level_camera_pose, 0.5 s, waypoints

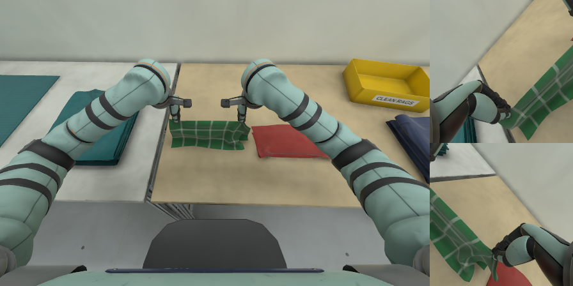R 87 410 355, 0 99 -17, 0 17 99, 0, tips 13 35 104, 19 41 105, 4 39 106. L -127 412 356, 0 98 -17, 0 -17 -98, 0, tips 13 -33 105, 18 -41 105, 3 -40 105. Base. Head 0 52. Camera 529, 0 84 54, 100 0 0
R522603339500599483500517599000t500500500i500500500m500500500 L468603339500598483500483402000t500500500i500500500m500500500 B500500500 E500500

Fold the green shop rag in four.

R522608346501598478500522598000t505531481i496477487m500488493 L468608346500597478500478403000t504466481i496523487m501510494 E500499
